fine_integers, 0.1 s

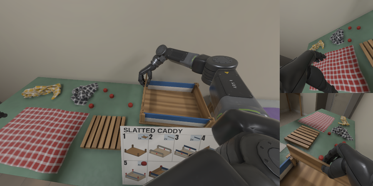R 515 -282 192, -34 16 -93, 46 89 -2, 3, tips 15 36 124, 20 55 125, 4 55 124, -12 54 121, -27 52 109. L 401 338 313, 0 0 -100, -98 17 0, 96, tips 15 12 123, 21 -106 124, 4 -106 125, -13 -107 122, -28 -104 102. Base. Head -25 45. Camera 66 -34 628, 64 -30 -71, -42 -91 0
51473,-28231,19234,-6618,-26819,-1039,338,1450,3624,12395,2027,5458,12502,447,5466,12432,-1236,5385,12097,-2735,5185,10911,40086,33802,31341,-20157,24042,-22,9600,1506,1198,12309,2108,-10567,12423,400,-10622,12529,-1253,-10688,12155,-2814,-10439,10221,0,0,0,-4377,7840

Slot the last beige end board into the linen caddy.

51446,-28257,19004,-6618,-26821,-1038,0,1454,4986,11904,1987,4330,12035,397,5204,12286,-1223,5274,12048,-2693,5121,10889,40095,33810,31335,-20149,24034,-15,9600,1506,1197,12309,2108,-10567,12423,400,-10622,12529,-1253,-10688,12155,-2814,-10439,10221,4,-1,0,-4378,7846
